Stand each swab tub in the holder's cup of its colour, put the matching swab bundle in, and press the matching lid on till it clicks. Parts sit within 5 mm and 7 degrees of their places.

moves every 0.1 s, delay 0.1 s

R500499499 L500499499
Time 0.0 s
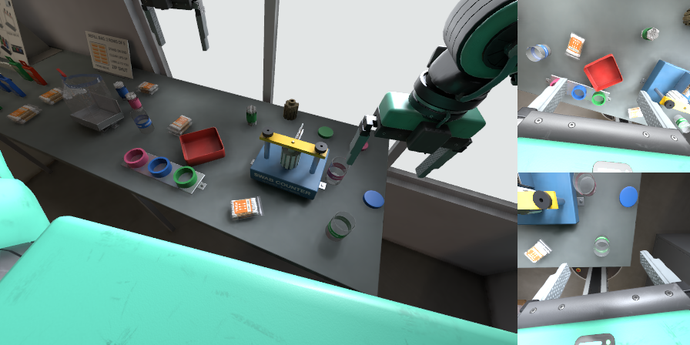C554 R556574307500600499597500477110e643530275 L452556392501600500597499477110e386516327

B500503500
B500510500
B500521499
L497500499 B500532499
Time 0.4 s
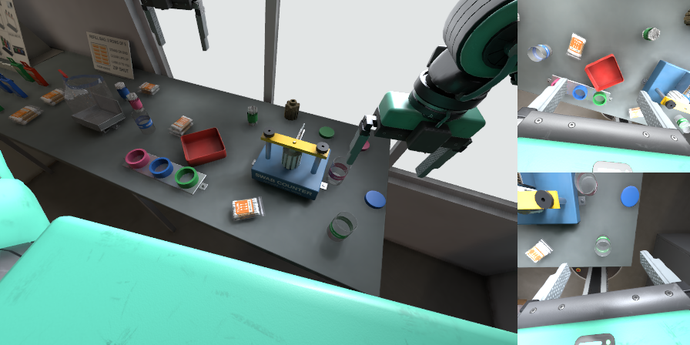C554 R556574307499600499597500477110e642530276 L452556392500600500597500477110e385516327

B499542499
B499550499
B499557498
B499562498
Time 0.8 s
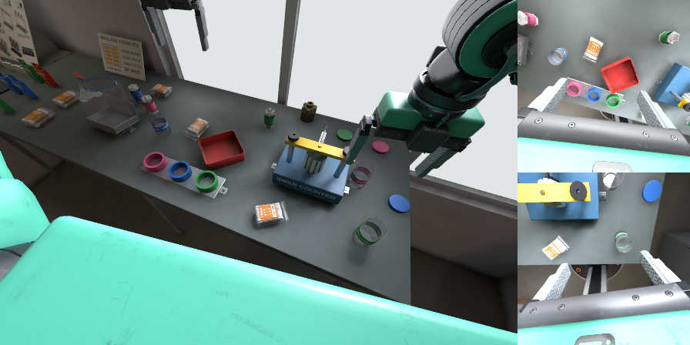C554 R556574307500600499597500477110e643530275 L452556392501600500597499477110e386516327

B499566498
B500569498
B500570497
B499568498
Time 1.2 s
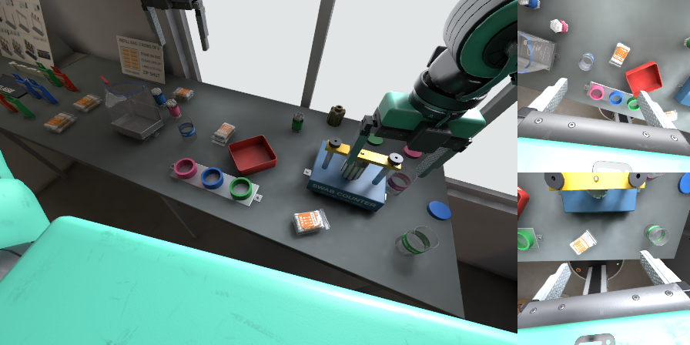C554 R556574307500600499597500477110e643530275 L452556392501600500597499477110e386516327

B499565498
B499560498
B499554498
B499546499
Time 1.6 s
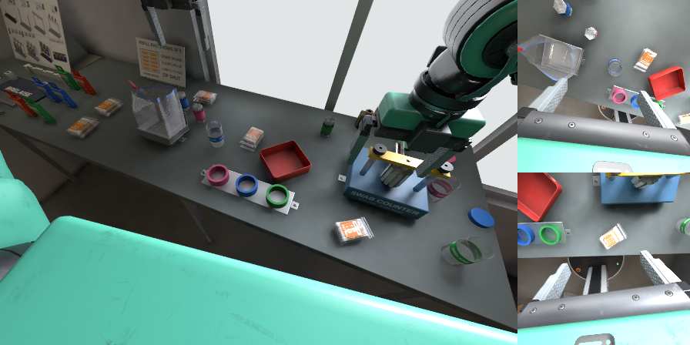C554 R556573307500600499597500477110e644530275 L452556392501600500597499477110e387516327

B500537499
B500527499
B500517500
hold
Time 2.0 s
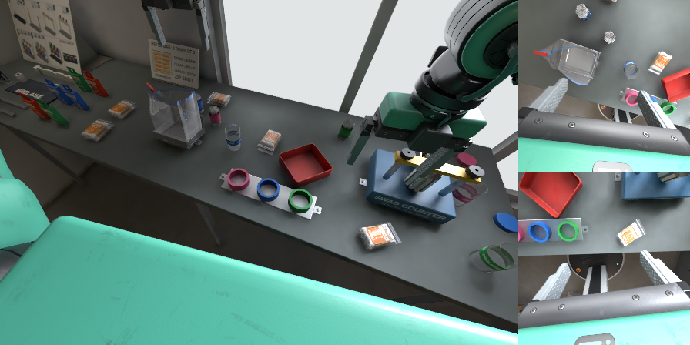C554 R557573307500600499597500477110e644530275 L453556392501600500597499477110e387516327

hold
hold
hold
hold
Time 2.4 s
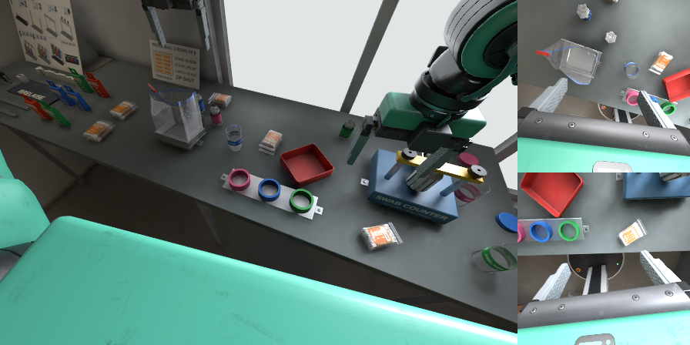C554 R556574307500600499597500477110e643530275 L452556392501600500597499477110e386516327

hold
hold
hold
R502500498500500500493 L501500498500500500490
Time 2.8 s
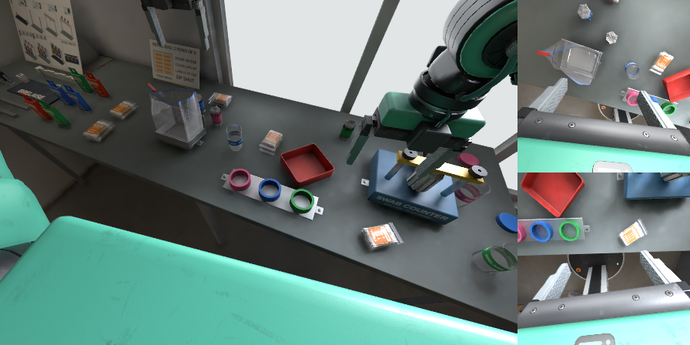C554 R556574307500600499597500477110e643530275 L452556392501600500597499477110e386516327

R509503496 L505506496
R520508492500501500492 L510513493500500501489
R534514487500502500500 L517523489
R545518483500502500493 L523531485500500501491
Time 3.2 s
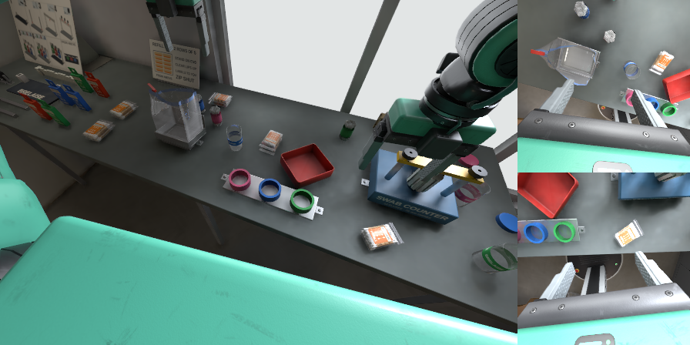C554 R564577304500600499597500476095e649534267 L456562389500600500597500477090e387518328

R550519482501502500500e528522443 L526537484500500500500e507508508
R550520481501503500493e524521439 L526539484500500500490
R550520481500503500500e519521438 L524540484
R550520482499502499492 L522541485
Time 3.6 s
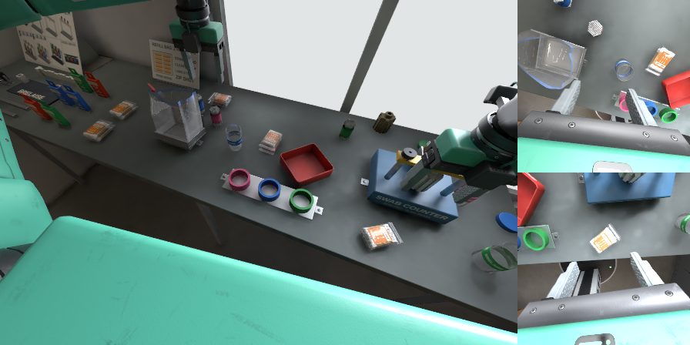C554 R585586297499600500596501472081e659544242 L467579383499600500597501477071e389521332

R550520482500502499500 L520543487500500499500
R549520482500503500497 L519544488
R549520482500503500500 L516543489
R550520482500503499500 L514540490e511513510
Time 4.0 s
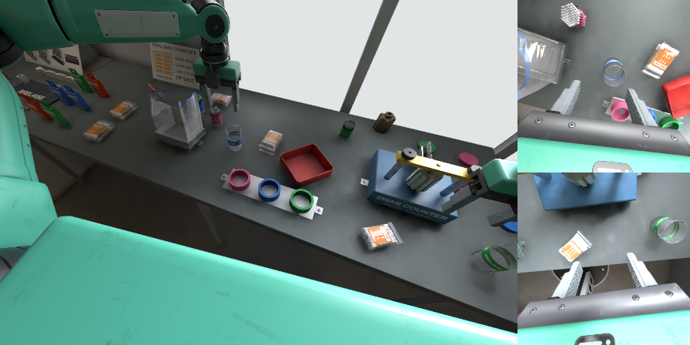C554 R606595290499600500595501469070e661551215 L475598379500600500597500477071e393528336

R550520481 L510532492
R549519481500502499500 L507521494
R548519482500503499500 L503510497
R545518483
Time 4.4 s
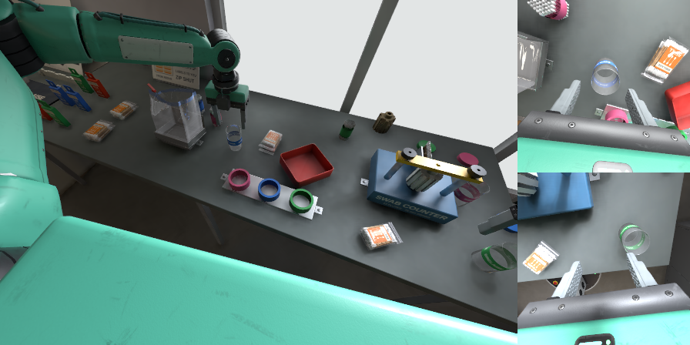C554 R628603283500600500594500466070e658554194 L478608377500600500597500477071e396531339

R536514487500502500500e491504476 L499500500
R525509491e494504486
R512504496e498502494
R503500498e500500499
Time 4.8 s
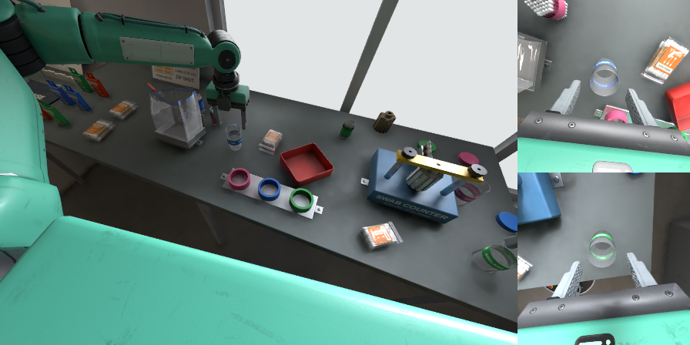C554 R639608279499600500593501464070e655555187 L478608377500600500597500477071e396531339

hold
hold
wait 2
R498498500 L498499499
R497498499 L497498498
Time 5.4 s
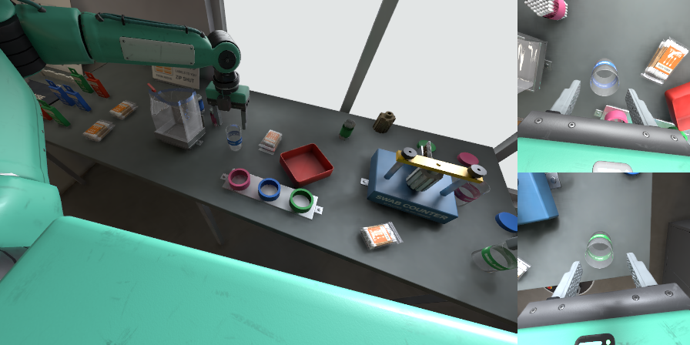C554 R639608279499600500593500464070e655555187 L478608377500600500597500477071e396531339

hold
L499499499
hold
hold
R497505502
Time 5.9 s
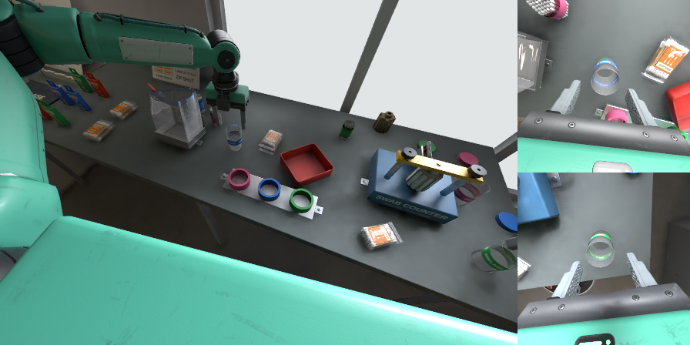C554 R639608279500600500593500464070e655555187 L478607377500600500597500477071e396531339

R496513503
R496522503
R498527502
R499525500501500499500
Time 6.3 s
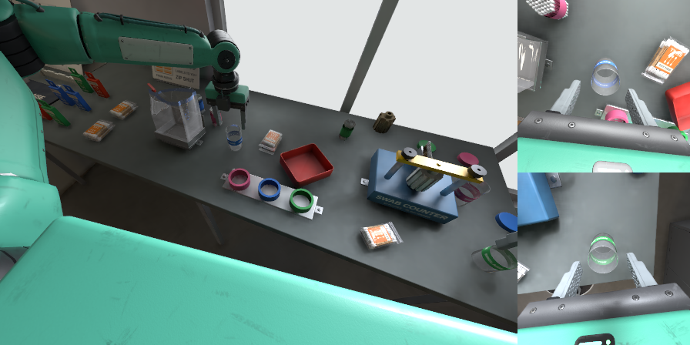C554 R638615280499600500593500464070e656555189 L478608377500600500597500477071e396531339

R499520499501500499491
R498511499
R499504500
hold
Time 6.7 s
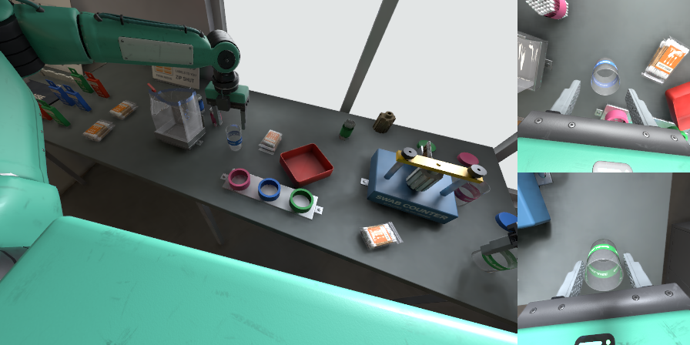C554 R638622280500600500593500464061e656554189 L478607376500600500597500477071e396531339

hold
R499499499500500500486
hold
hold
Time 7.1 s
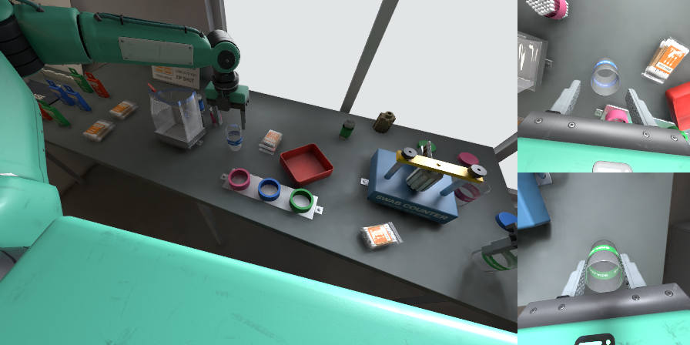C554 R638623280500600500593500464049e656554189 L478608377500600500597500477071e396531339

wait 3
R499497499
R499489499
R496479500
R486470504
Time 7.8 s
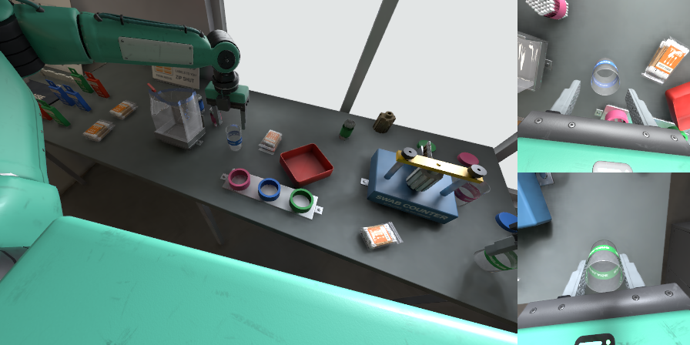C554 R637619280500600500593500464049e656554189 L478608376500600500597500477071e396531339

R474467508
R462474513
R453483516
R449490518
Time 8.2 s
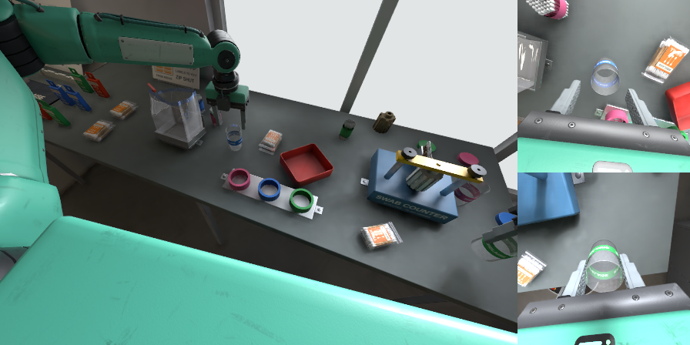C554 R623608285500600500593500464049e659554199 L478607377500600500597500477071e396531339

R448494518501500500500
R447497518502500499500e506494553 Le501501501
R447497518503500499500e504491557
R448497519503500499500
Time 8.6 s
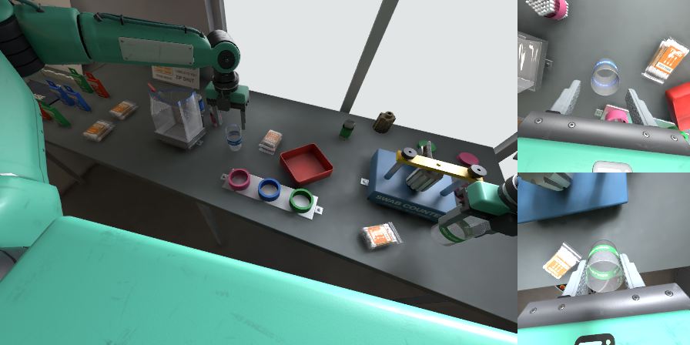C554 R601606293502600503593499464049e662552221 L478608376500600500597500477071e396531339

R448498518503500500500
R448499518503500500500
R448499518503500499500
R448499519503500499500e480495570
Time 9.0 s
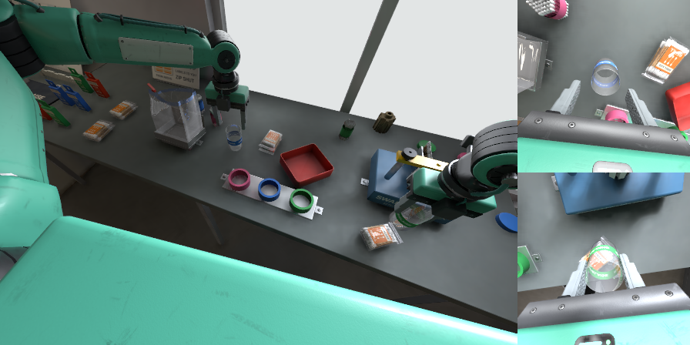C554 R579606301503600506593499464049e658550249 L478608376500600500597500477071e396531339

R448499519503500499500e473492569
R448499518504500499500
R448499518504500499500
R448500518503500500500
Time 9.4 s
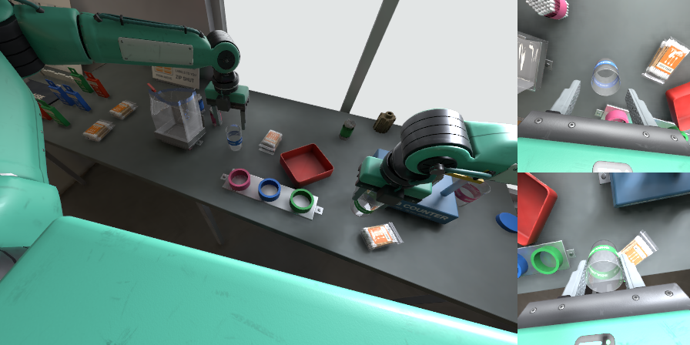C554 R558606308505599511593499464049e645547278 L478608376500600500597500477071e396531338

R448501517503500500500
R450501517503500499500e454498549
R453502516503500499500e454496542
R463505513503500500500
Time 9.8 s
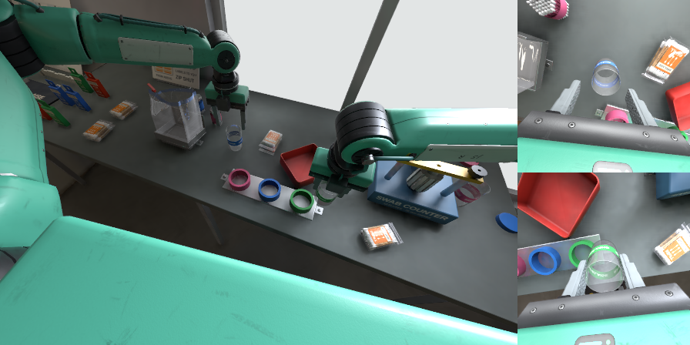C554 R536607316507599514593499463049e625547299 L478608376500600500597500477071e396531338

R476506508
R490504503
hold
hold
